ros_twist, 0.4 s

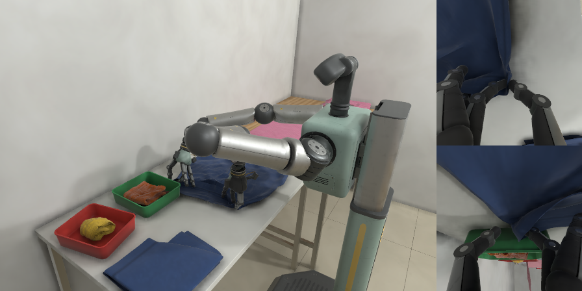R 696 206 35, 7 54 -84, -100 6 -4, 30, tips 0 -24 144, 23 103 129, 0 23 146, -23 100 132. L 351 208 32, 5 -3 -100, -84 54 -5, 0, tips 0 7 146, 23 -78 145, 0 -10 148, -23 -78 145. Base. Camera -181 1097 764, 52 -75 -41, -82 -57 0

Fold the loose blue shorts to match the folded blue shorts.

right_twist: {linear: {x: -0.006, y: 0.006, z: 0.007}, angular: {x: 0.01, y: 0.03, z: 0.04}}
right_gripper: {position: 0.061}
right_thumb: {thumb_x: 0.000, thumb_y: -0.031, thumb_z: -0.001}
right_index: {index_x: 0.000, index_y: 0.000, index_z: 0.000}
right_middle: {middle_x: 0.000, middle_y: 0.030, middle_z: -0.001}
right_ring: {ring_x: 0.000, ring_y: 0.004, ring_z: -0.003}
left_twist: {linear: {x: 0.000, y: 0.000, z: 0.000}, angular: {x: 0.00, y: 0.00, z: 0.00}}
left_gripper: {position: 0.000}
left_thumb: {thumb_x: 0.000, thumb_y: 0.000, thumb_z: 0.000}
left_index: {index_x: 0.000, index_y: 0.000, index_z: 0.000}
left_middle: {middle_x: 0.000, middle_y: 0.000, middle_z: 0.000}
left_ring: {ring_x: 0.000, ring_y: 0.000, ring_z: 0.000}
cmd_vel: {linear: {x: 0.000, y: 0.000}, angular: {z: 0.000}}
